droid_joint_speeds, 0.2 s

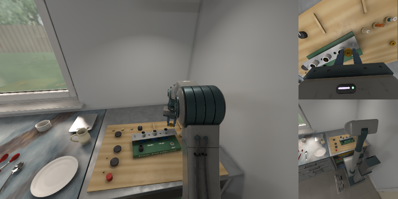R joints 1 20 -11 97 4 64 -173, 547 -83 1049, 0 0 -100, -35 -94 0, 26. Torso joints 500. Base. Camera 14 138 1539, 87 -13 -48, -14 -99 0

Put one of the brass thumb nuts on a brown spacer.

[1.38, 0.09, 1.61, 0.15, -0.64, -0.25, 0.01, 0.85, 0.003, 0.000, 0.000, 0.00]
